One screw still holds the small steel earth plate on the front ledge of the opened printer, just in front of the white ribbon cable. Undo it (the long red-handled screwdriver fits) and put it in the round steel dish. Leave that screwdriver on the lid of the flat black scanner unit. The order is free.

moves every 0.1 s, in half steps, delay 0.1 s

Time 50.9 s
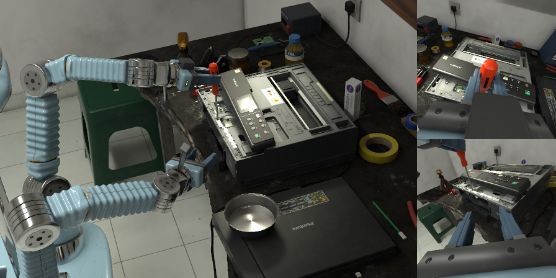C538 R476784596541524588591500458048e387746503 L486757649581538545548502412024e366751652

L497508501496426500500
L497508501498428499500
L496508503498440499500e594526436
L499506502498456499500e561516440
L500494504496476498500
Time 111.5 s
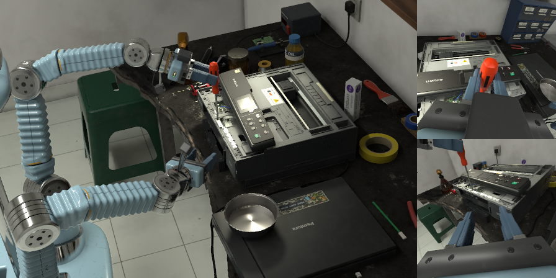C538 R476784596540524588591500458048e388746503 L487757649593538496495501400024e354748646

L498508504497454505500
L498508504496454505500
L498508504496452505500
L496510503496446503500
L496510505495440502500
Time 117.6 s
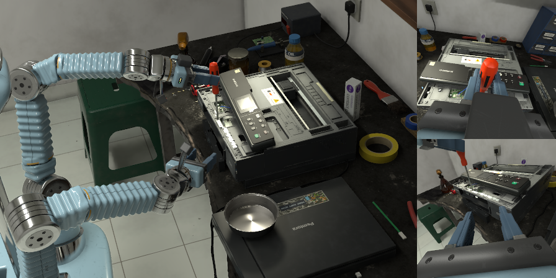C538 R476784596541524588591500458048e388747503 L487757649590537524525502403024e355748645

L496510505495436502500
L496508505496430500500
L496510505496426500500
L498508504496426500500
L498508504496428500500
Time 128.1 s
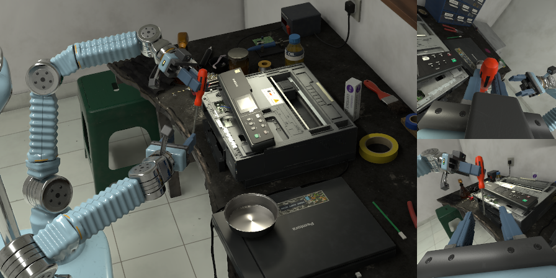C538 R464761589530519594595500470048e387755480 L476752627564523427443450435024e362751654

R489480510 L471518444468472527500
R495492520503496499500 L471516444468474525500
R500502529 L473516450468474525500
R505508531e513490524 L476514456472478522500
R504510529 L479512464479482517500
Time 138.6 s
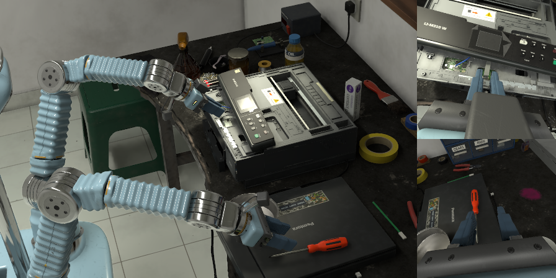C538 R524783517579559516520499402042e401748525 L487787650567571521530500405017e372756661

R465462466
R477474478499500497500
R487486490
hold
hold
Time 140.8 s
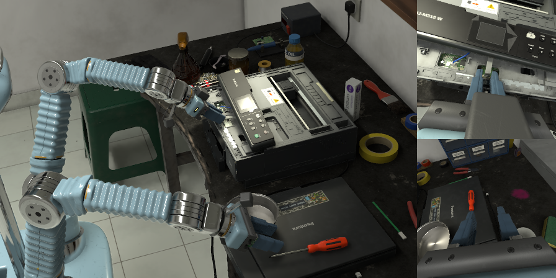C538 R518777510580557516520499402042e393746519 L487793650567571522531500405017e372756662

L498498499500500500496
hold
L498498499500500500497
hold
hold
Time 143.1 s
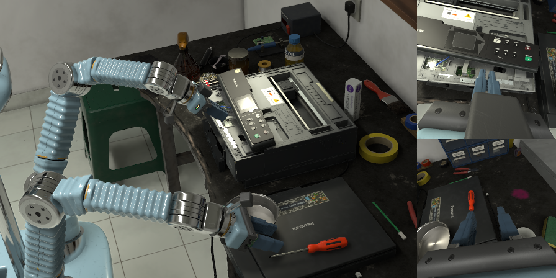C538 R518776510580557516520499402042e393746519 L491781634568571517524500403006e380758660

L527486362500528500500e578520466
L528490359500530500500e578520457
L527490356500532500500e577522448
L527494358501530498500e575524438
L527500362500528500500
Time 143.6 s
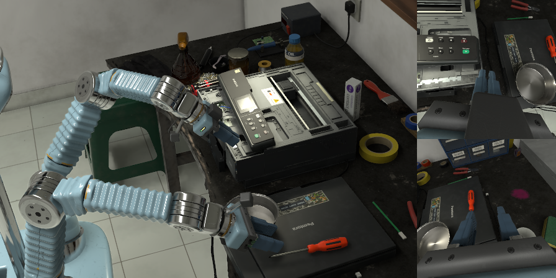C538 R518777510580557516520499402042e392746519 L498779599569572500500501400006e399763651

R497496501 L527512367498524499500
L525526375498520499500
L521546388499514497500
L518562405501508498500e543532451
L514574427
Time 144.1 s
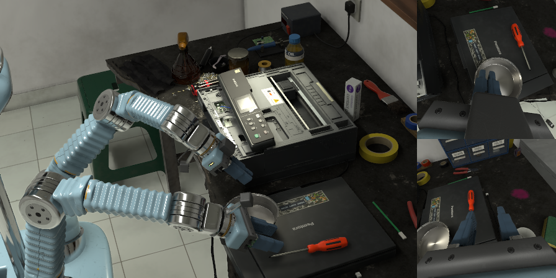C538 R518777510580557516520499402042e392746519 L505786568569572489483501401006e414769633

L511576448498502499500
L505568469
L502552486
L498536495
L498522499
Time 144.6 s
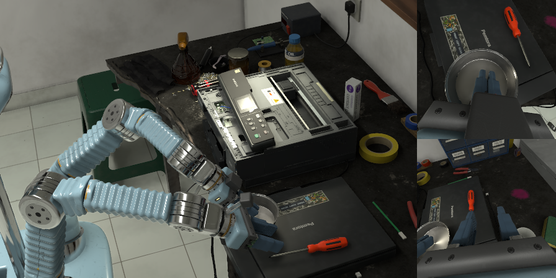C538 R518777510580557516520500402042e392746519 L508803558569572487482500402006e420774628

hold
L498500504
hold
hold
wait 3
L499496502
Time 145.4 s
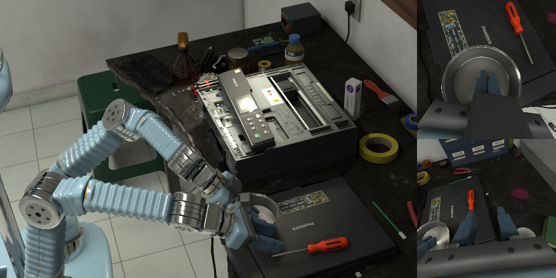C538 R518777510580557516520500402042e392746519 L508805558569572487482500402006e420775629

hold
L499496502
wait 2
L497500501
L497504501
L496506503499500502500
L497506501
L497506501
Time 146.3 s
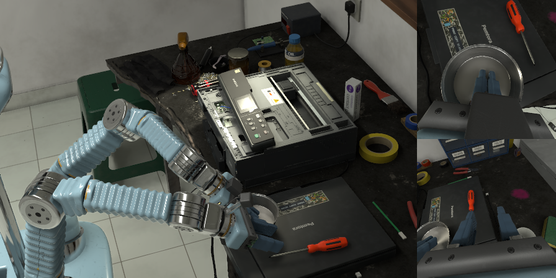C538 R518777510580557516520500402042e392746519 L507807558568572487482500402006e421775629

L497504501
L497496501
hold
hold
hold
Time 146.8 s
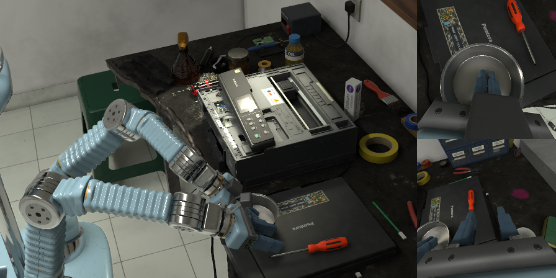C538 R518777510580557516520500402042e392746519 L507807558568572487482500402006e421775629

hold
hold
L499496502500500500514
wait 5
L497488501
L497478501
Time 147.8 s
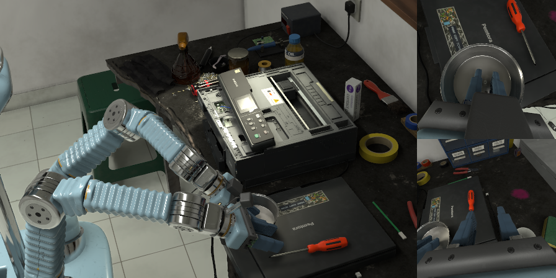C538 R518777510580557516520500402042e392746519 L508807558568572487482500402020e421775629

L497460501
L496446503501500498500
L489430510
L479420521500500496500
L465414537498500495500e468470527
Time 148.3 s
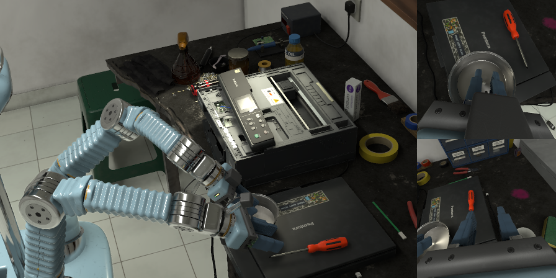C538 R518777510580557516520500402042e392746519 L507797558568572487482500402020e419772627

L454414551499500493500e460466543
L444420562499500493500e446464559
L438424571498500490500e433460564
L441434565498500490500e433466559
L449446553499500493500
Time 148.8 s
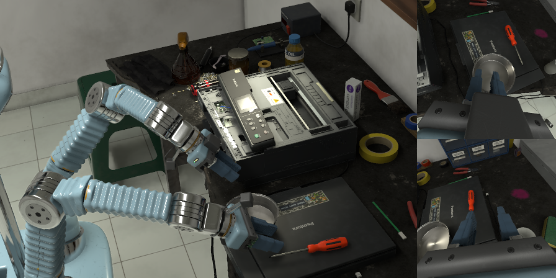C538 R518777510580557516520500402042e392746519 L495777571573567486481500402020e406763639

L464464539500500496500
L477476525
L488488512
hold
hold
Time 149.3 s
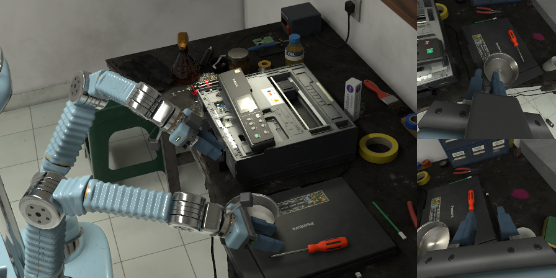C538 R518777510580557516520500402042e393746519 L487769580575564486481501402020e396759646

hold
hold
hold
hold
hold
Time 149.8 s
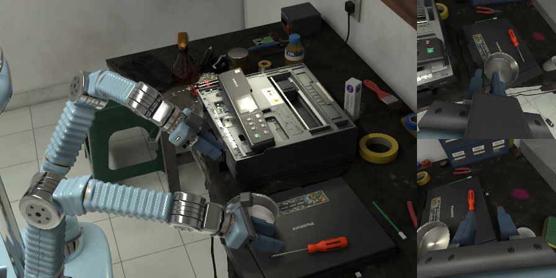C538 R518777510580557516520499402042e392746519 L487769580575564486481501402020e396759646

hold
hold
hold
hold
hold
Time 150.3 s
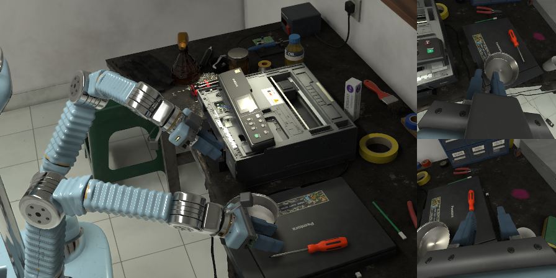C538 R518777510580557516520499402042e392746519 L487769580575564486481501402020e396759646

done
